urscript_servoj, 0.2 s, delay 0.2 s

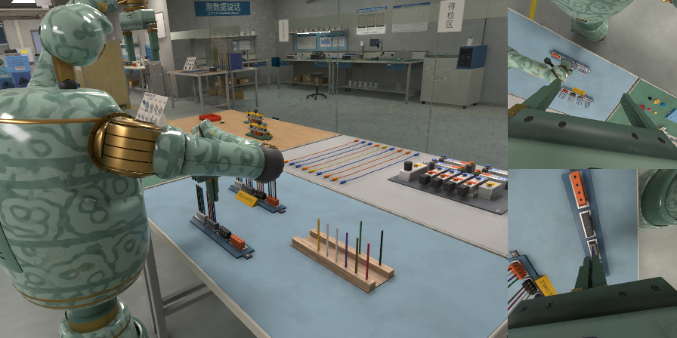R joints 76 20 -82 105 -149 118 146, 416 -40 931, 1 0 -100, -97 24 -1, 4. L joints 152 25 -93 89 -93 141 -162, 331 103 1369, 0 0 -100, 0 100 0, 110. Torso joints 340. Base. Camera -286 -863 1405, 70 63 -34, 66 -75 -6
servoj([1.3348, 0.3505, -1.4250, 1.8277, -2.5930, 2.0540, 2.5528]) # right
rq_move(247) # right
servoj([2.6487, 0.4438, -1.6202, 1.5587, -1.6269, 2.4527, -2.8345]) # left
rq_move(0) # left
set_torso([0.340])
set_base([0.000, 0.000, 0.0000])

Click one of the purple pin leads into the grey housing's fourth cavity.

servoj([1.3386, 0.3476, -1.4259, 1.8227, -2.5865, 2.0595, 2.5490]) # right
rq_move(196) # right
servoj([2.6512, 0.4434, -1.6199, 1.5578, -1.6267, 2.4548, -2.8355]) # left
set_base([0.000, 0.000, 0.0001])
